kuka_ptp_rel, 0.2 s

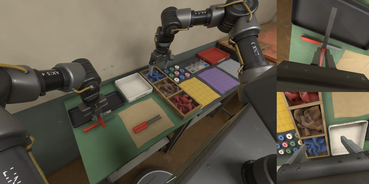R joints 125 32 -126 95 -72 28 148, 553 -299 160, 0 0 -100, 0 100 0, 110. L joints 117 11 -125 102 -57 20 1, 519 119 72, 0 0 -100, 4 -100 0, 15. Torso joints 680. Base. Camera 155 175 615, 52 -43 -74, -60 -80 5

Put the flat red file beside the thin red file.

L: PTP_REL {A1 0.28, A2 0.14, A3 -0.45, A4 0.94, A5 0.60, A6 -0.35, A7 -5.21}
L: GRIP(7.5)
